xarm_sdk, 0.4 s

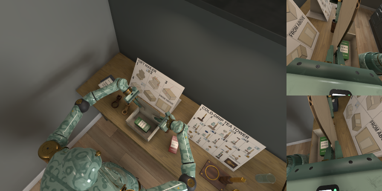R 591 -141 162, 15 81 -57, 98 -18 0, 7. L 620 3 163, -16 -80 -57, -98 19 0, 7. Base. Camera 221 -277 1280, 38 24 -89, 48 -88 -3
right.set_servo_cartesian([590.8, -141.3, 162.5, 179.7, -55.5, 79.7])
right.set_gripper_position(56)
left.set_servo_cartesian([619.9, 3.5, 162.7, 180.0, -55.1, -101.2])
left.set_gripper_position(55)
base.move(0.0, 0.0, 0.0)

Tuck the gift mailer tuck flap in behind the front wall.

right.set_servo_cartesian([577.1, -192.7, 164.8, 179.5, -55.0, 78.9])
right.set_gripper_position(265)
left.set_servo_cartesian([620.6, 3.6, 162.1, 179.8, -55.1, -100.4])
left.set_gripper_position(38)
base.move(0.1, 0.0, 0.0)
